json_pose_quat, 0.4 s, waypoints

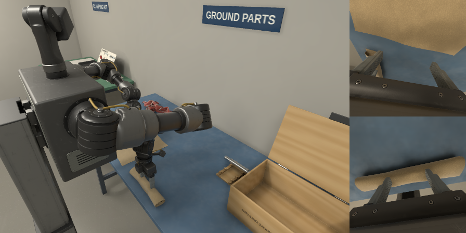R 282 -84 43, 0 0 -100, -1 -100 0, 79. L 397 132 79, 0 -43 -90, 100 -1 0, 110. Base. Camera -59 -743 803, 53 69 -49, 78 -62 -1
{"right": {"position": [0.282, -0.084, 0.043], "rotation": [0.001, -1.000, 0.007, -0.001], "gripper": 0.079}, "left": {"position": [0.397, 0.132, 0.079], "rotation": [0.154, 0.694, 0.686, -0.154], "gripper": 0.110}, "base": [0.000, 0.000, 0.000]}

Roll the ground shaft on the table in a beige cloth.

{"right": {"position": [0.253, -0.083, 0.040]}, "left": {"position": [0.398, 0.132, 0.079]}}
